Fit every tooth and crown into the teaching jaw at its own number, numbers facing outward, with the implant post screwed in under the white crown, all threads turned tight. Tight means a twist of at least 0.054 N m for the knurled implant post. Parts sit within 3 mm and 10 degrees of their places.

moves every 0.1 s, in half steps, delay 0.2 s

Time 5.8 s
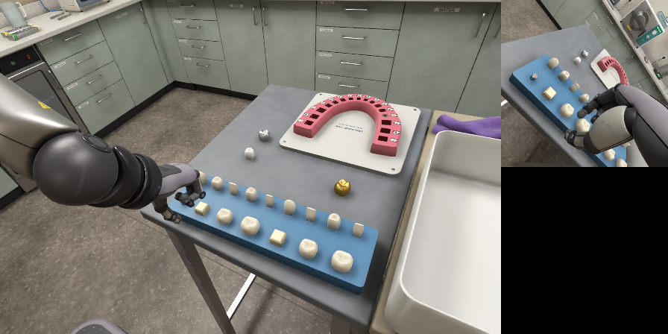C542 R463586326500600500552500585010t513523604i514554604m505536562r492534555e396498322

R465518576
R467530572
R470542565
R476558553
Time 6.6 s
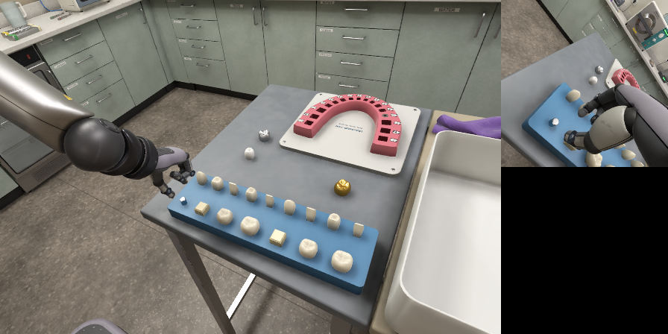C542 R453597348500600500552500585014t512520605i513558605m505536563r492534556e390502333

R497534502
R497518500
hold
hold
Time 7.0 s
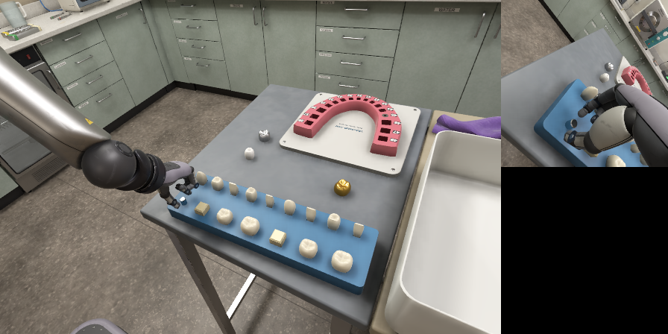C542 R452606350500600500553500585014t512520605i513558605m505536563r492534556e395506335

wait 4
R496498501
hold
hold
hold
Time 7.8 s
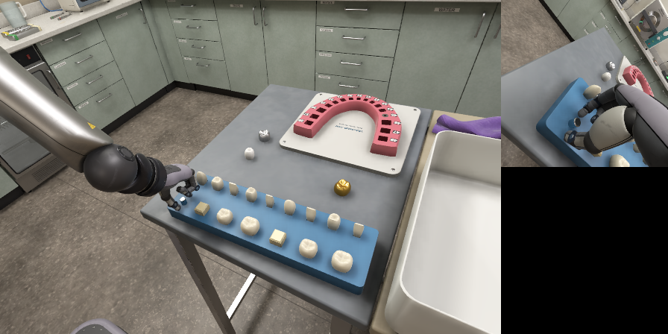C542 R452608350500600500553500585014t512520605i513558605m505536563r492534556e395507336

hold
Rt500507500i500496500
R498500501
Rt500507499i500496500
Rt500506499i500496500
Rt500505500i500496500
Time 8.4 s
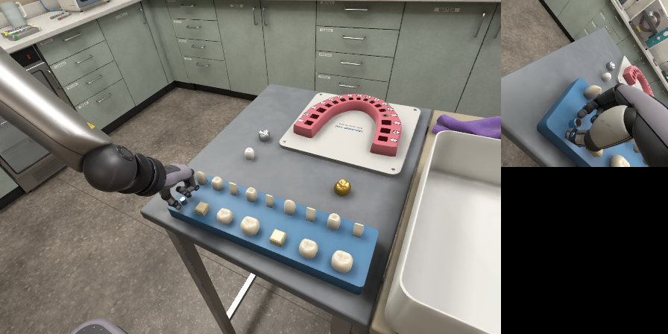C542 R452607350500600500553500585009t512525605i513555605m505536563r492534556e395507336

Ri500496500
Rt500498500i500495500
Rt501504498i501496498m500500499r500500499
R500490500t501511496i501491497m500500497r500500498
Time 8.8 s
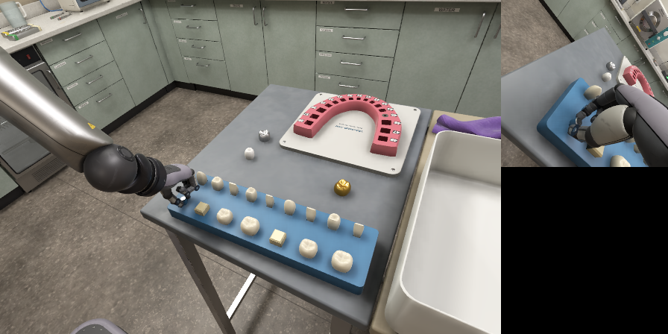C542 R452608350500600500553500585002t512529605i513552605m505536563r492534556e395507336

R499480498t502516494i502489495r500500497
R499458498m500500497
R497442500t501513495i502488495m500500497r500500498
R497432500r500500498
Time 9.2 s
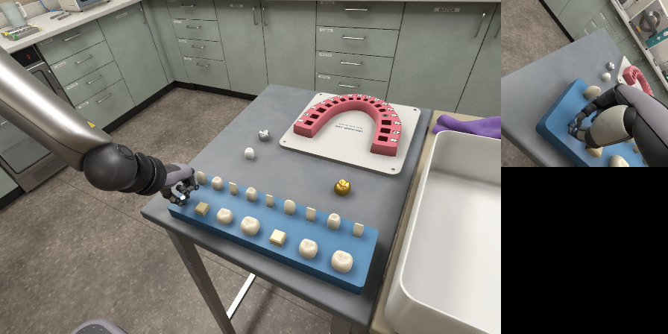C542 R452607350500600500553500585000t513530604i513550605m505537561r492534554e395506335

R497430500t501512496m500500497r500500498
R497442500
R498456501i502488496m500500497r500500498
R498474501
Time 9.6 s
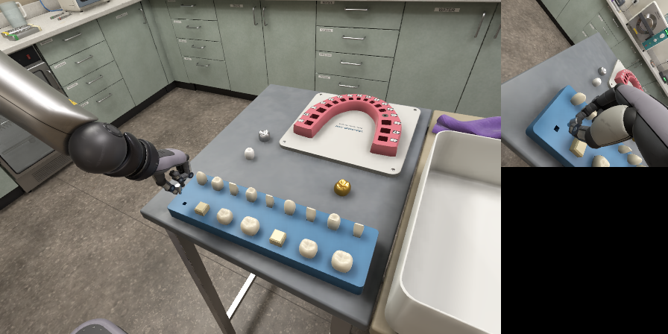C542 R452597350500600500552500585000t512531604i513550605m505537557r492534551e389501333

hold
Rm500501498r500501498
hold
hold
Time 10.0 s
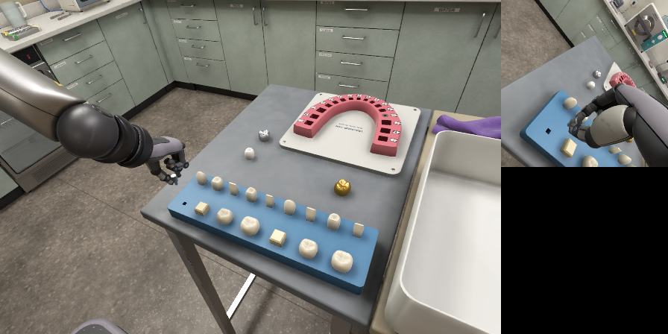C542 R452591350500600500552500585000t512531604i513550605m505537555r492534550e386499332

B501500500
Rr500501499 B505500500
B512500500
B518499500
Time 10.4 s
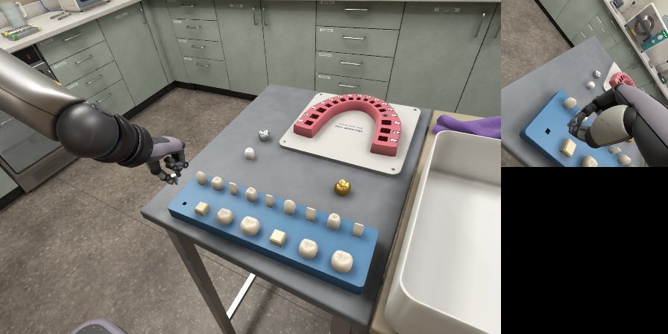C542 R452591350500600500552500585000t512531604i513550605m505538553r492535548e386499332

B524499500
B530499499
B536499499
B541499500
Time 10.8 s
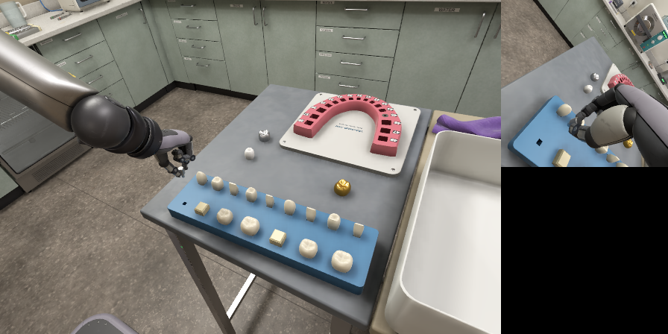C542 R456591356500600500552500585000t512531604i513550605m505538553r492536547e390499338

B546499500
B551499499
B555498499
B559498499
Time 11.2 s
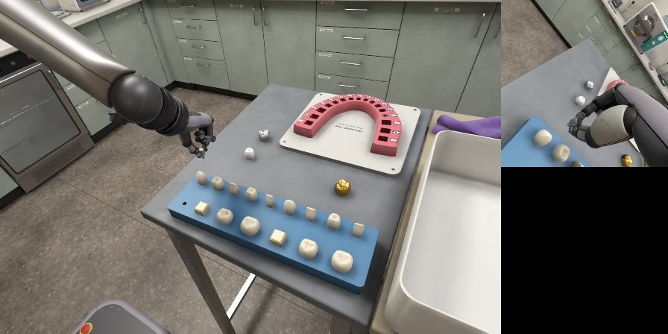C542 R465591370500600500553500585000t512531604i513550605m505538553r492536547e399499352

B563498499
B567499499
B569498499
B571498499
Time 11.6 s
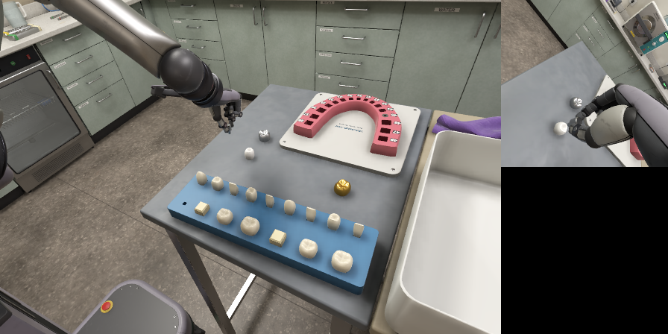C542 R479591390500600500553500585000t512531604i513550605m505538553r492536547e413499373

B573498499
B575498499
B575498499
B575498499
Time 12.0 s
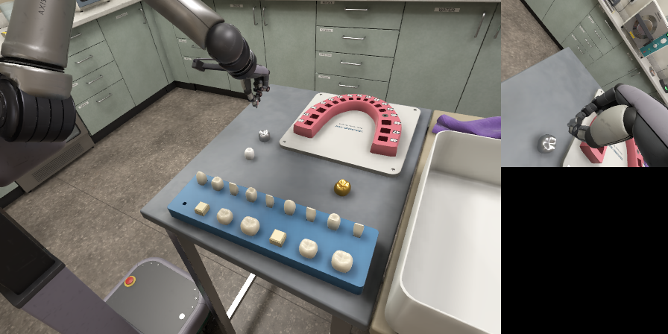C542 R495591415500600500553500585000t512531604i513550605m505538553r492536547e430499398

B575498499
B575498499
B573498499
B571498499
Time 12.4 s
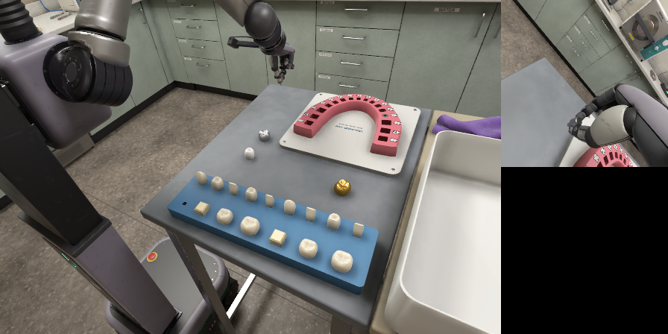C542 R513591442500600500553500585000t512531604i513550605m505538553r492536547e447499425

B569498499
B566498499
B563498499
B559499499
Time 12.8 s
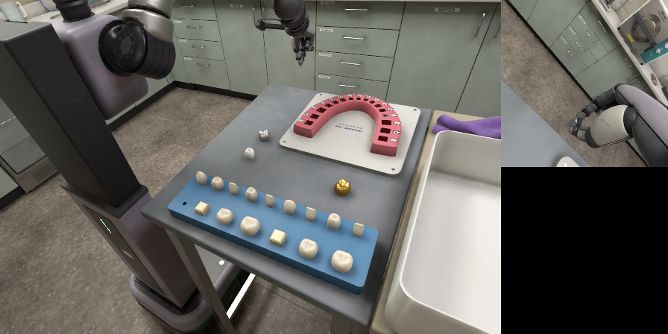C542 R530591467500600500554500584000t512531604i513550605m505538553r492536547e464499450

B555499499
B551499499
B546498500
B541499500
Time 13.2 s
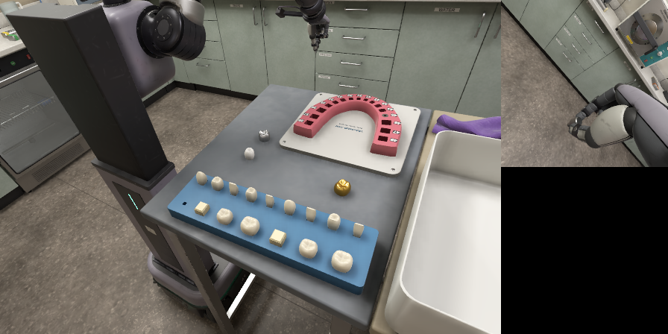C542 R544591488500600500554500584000t512531604i513550605m505538553r492536547e478499471

B535499500
B529499499
B523499499
B518500500
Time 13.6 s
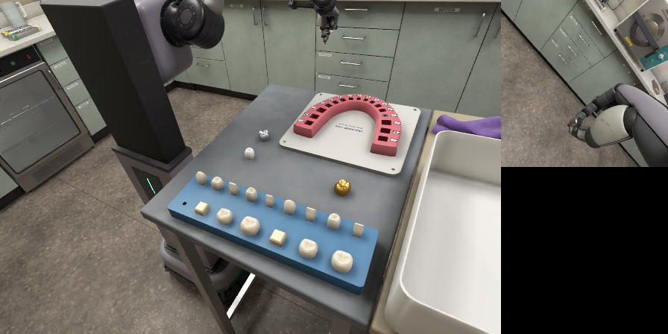C542 R554591503500600500554500584000t512531604i513550605m505538553r492536547e488499486

B512500500
hold
hold
hold
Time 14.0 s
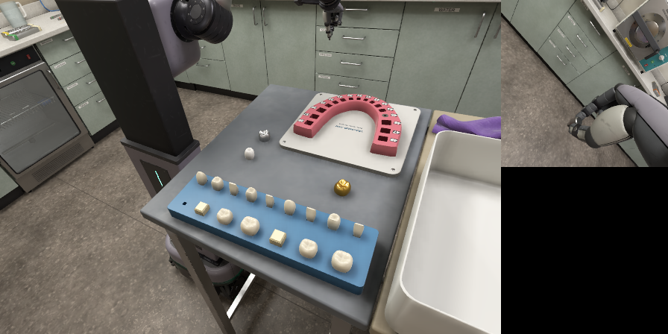C542 R559591509500600500554500584000t512531604i513550605m505538553r492536547e493499493

R499498491
R501500484
R503500466
R504498446
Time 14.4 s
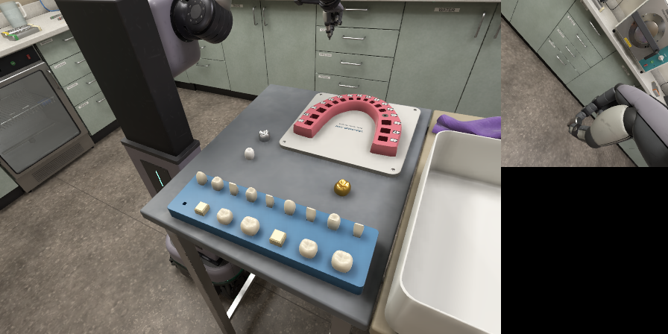C542 R559591509500600500554500584000t512531604i513550605m505538553r492536547e493499493

R504498426
R507498409
R509498391
R512498377
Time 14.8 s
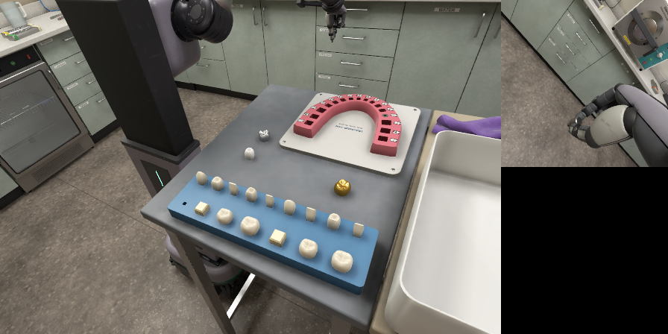C542 R560591501500600500554500584000t512531604i513550605m505538553r492536547e495498489

R513498369
R512498364
R514498363
R513500362
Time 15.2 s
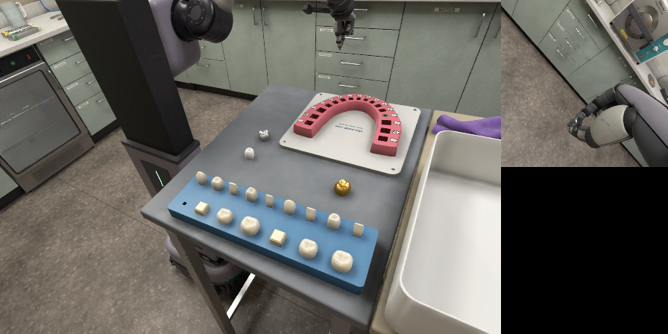C542 R562591482500600500554500584000t512531604i513550605m505538553r492536547e502497480

R514500363e545512425
R514500363
R514498363
R514498363e546534433
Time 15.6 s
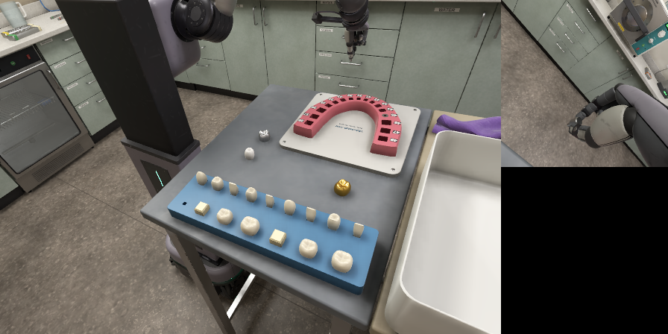C542 R565591459500600500554500584000t512531604i513550605m505538553r492536547e510498469

R512500364e549544441
R512500364
R512502364
R512506367e543564429
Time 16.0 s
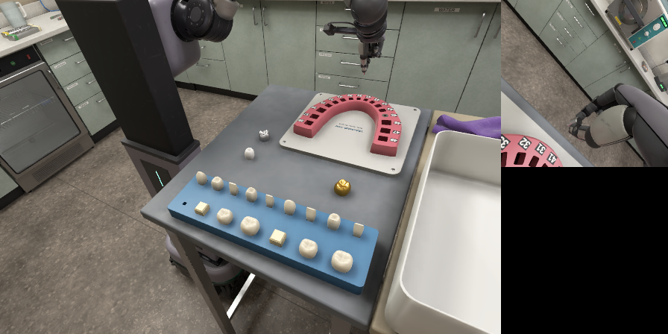C542 R567591436500600501554500584000t512531604i513550605m505538553r492536547e517503457

R512514377e539568431
R510524395
R507536427
R502546454
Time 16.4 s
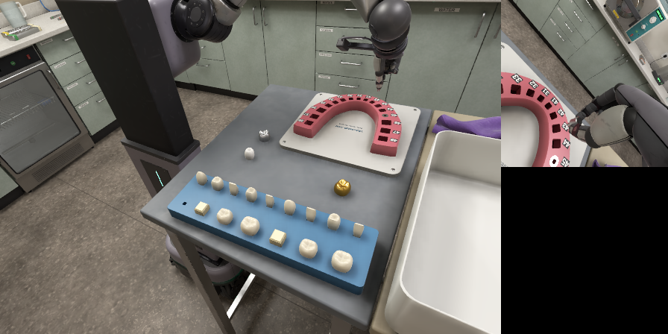C542 R570592413500600500554500584000t512531604i513550605m505538553r492536547e524513445

R501544477
R500534493
R500520500
hold
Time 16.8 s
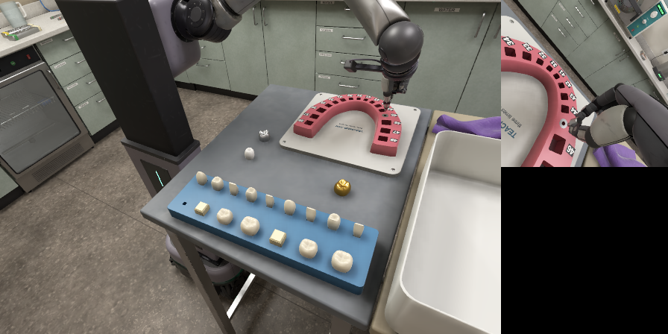C542 R571599403500600500554500584000t512531604i513550605m505538553r492536547e527521437

hold
hold
hold
hold
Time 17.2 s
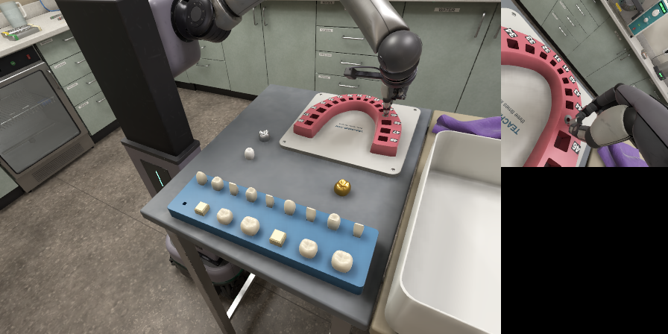C542 R571602402500600500554500584000t512531604i513550605m505538553r492536547e528522436

hold
R501498504
hold
hold
Rt502512496i502487495r500501500
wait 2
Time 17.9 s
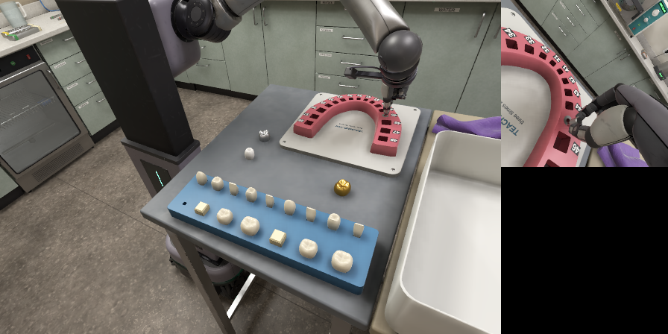C542 R571602403500600500554500584000t512531604i513550605m505538553r492536547e528522436

R499498506503500498500
R499500508505500497500
R500502510508500497500
R500502510
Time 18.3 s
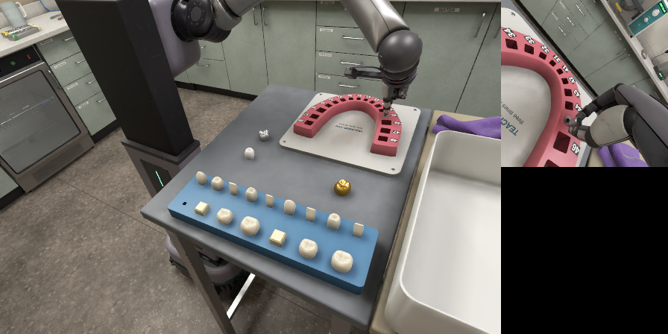C542 R571602403500600500554500584001t513531604i513550605m505538553r492537547e528522436

R500500507504500499500
hold
R500498503502500499500
hold
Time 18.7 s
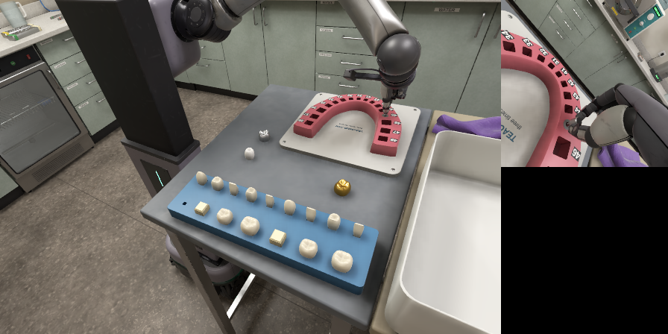C542 R572602404501600504554496584001t513531604i513550605m505538553r492537547e528522436

hold
R498500501
R498502501
R500504503497500500500
R500504503
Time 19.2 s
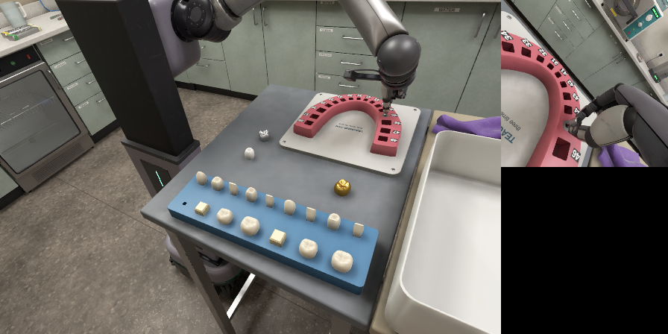C542 R572602404502600505554495584001t513531604i513550605m505538553r492537547e528522435

R500504503
R498504501500500500500
hold
hold
